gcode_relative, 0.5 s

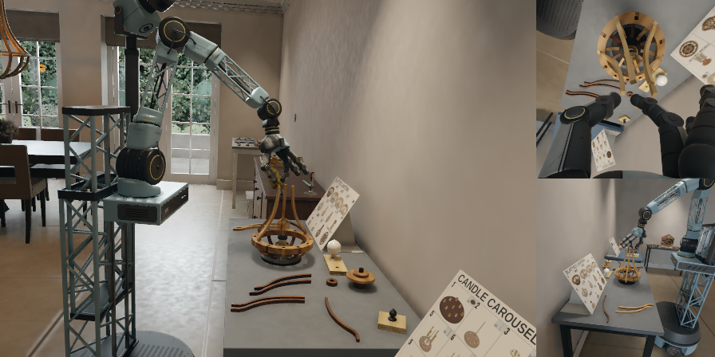R 554 197 346, 21 -20 -96, 78 63 4, 15, tips 0 -20 176, 30 120 161, 0 18 178, -30 119 161. Base. Camera 655 -1475 674, -8 98 -20, 99 10 5

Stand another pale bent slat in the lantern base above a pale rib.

G91 G1 X-28.8 Y120.5 Z-12.3 A3.0 B3.1 C19.7 S15.2
M100 (index) 0.0 1.2 -1.0
